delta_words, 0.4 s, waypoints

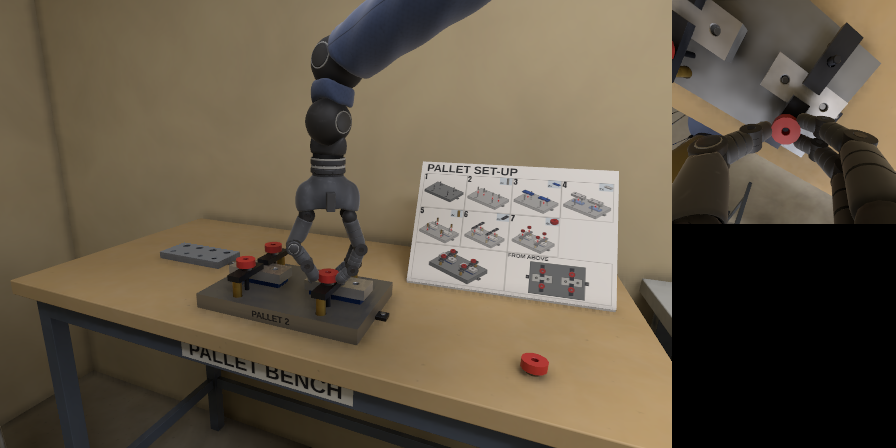R -12 277 699, 0 100 0, 99 0 13, 28, tips 0 -26 176, 15 25 177, -15 23 178. Base. Camera 1239, 0 26 97, 100 -1 0

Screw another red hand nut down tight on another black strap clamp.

R right 1 up 1 away 2 cw 45 close 15t500516494i500489497m500488496 B500500500
